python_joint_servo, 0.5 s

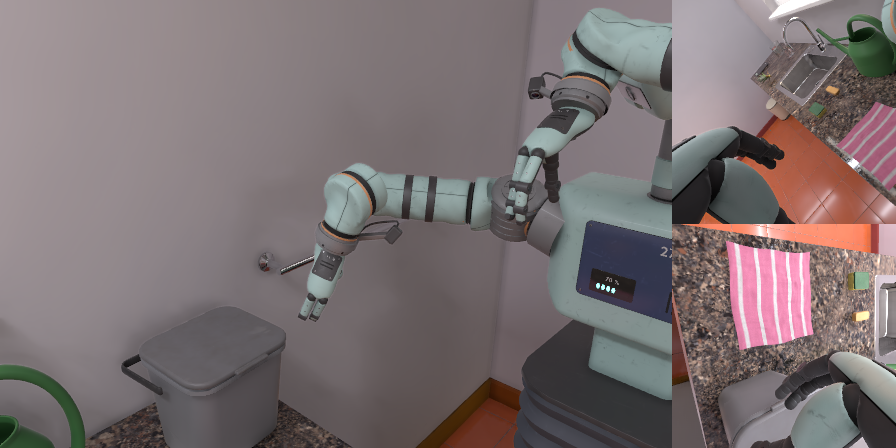R joints 62 75 -40 111 128 -141 63, 413 -370 1220, -32 -58 -75, 80 26 -55, 41, tips 12 13 104, 18 67 105, 3 67 105. L joints 134 36 -71 94 -121 119 -131, 337 -64 1437, 0 0 -100, -100 0 0, 81, tips 13 10 103, 18 -89 104, 3 -89 105. Torso joints 391. Camera 936 212 1635, -65 -67 -34, -72 70 0
right.servo_j([1.083, 1.318, -0.705, 1.936, 2.231, -2.452, 1.102])
right.gripper.move(0.041)
right.move_thumb(0.012, 0.013, 0.104)
right.move_index(0.018, 0.067, 0.105)
right.move_middle(0.003, 0.067, 0.105)
left.servo_j([2.344, 0.622, -1.241, 1.648, -2.110, 2.084, -2.290])
left.gripper.move(0.081)
left.move_thumb(0.013, 0.010, 0.103)
left.move_index(0.018, -0.089, 0.104)
left.move_middle(0.003, -0.089, 0.105)
torso.move(0.391)

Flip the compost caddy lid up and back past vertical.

right.servo_j([1.227, 1.132, -1.063, 1.756, 2.112, -2.500, 0.900])
right.gripper.move(0.042)
right.move_thumb(0.012, 0.012, 0.104)
right.move_middle(0.004, 0.067, 0.105)
left.servo_j([2.340, 0.620, -1.240, 1.653, -2.111, 2.082, -2.283])
torso.move(0.394)
